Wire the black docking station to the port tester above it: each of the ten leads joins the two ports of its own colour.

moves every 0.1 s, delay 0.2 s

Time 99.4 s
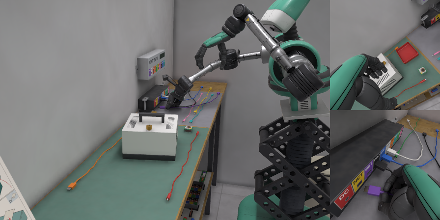C518 R502635681455589505511500599000t517538606i519555609m506543574r490540566l479539560e584572705 L544558573500600500596500473060t515491625i521415626m504415625r488414622l473413610e606558509

Rt500501500
Rt500502499i500497498
Rt501505497i501495496m500500497r500500498l500501498
Rr500500497l501500497
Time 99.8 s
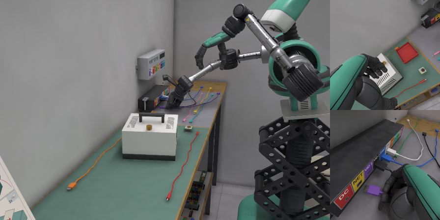C518 R502635681455589505511500599000t518537607i519553609m506543574r490540566l479539560e584572705 L544558573500600500596500473060t515491625i521415626m504415625r488414622l473413610e606558509

Rm500500497
Rt500506497i501495497m500500497r500500497l501500498
Ri501494497m500500497r500500497l500500498
Ri501493496m500500497l500500498
Rt501507496m500500497r500500497l500501498
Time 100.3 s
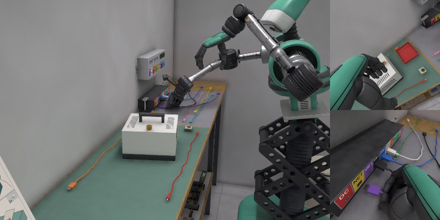C518 R502635681455589505511500599000t518538607i519553608m506544570r490540563l479539556e584572705 L544558573500600500596500473060t515491625i521415626m504415625r488414622l473413610e606558509

hold
Rm500500497r500501497l501501498
hold
Rm500500497r500501498l500501498
